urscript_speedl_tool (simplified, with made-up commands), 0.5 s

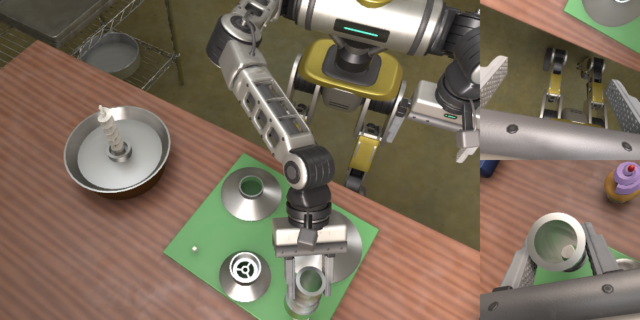R 113 700 199, 5 76 -65, -100 0 -7, 47. L 326 607 423, 0 100 0, -94 0 35, 110. Base. Camera 1745, 0 84 54, 100 0 0

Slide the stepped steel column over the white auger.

right: speedl(in_tool([-0.055, 0.144, -0.160, -0.19, -0.07, 0.22]), a=5)
right: rq_move(165)
left: speedl(in_tool([0.000, 0.000, 0.000, 0.00, 0.00, 0.00]), a=5)
left: rq_move(0)
set_base([0.000, 0.000, 0.000])
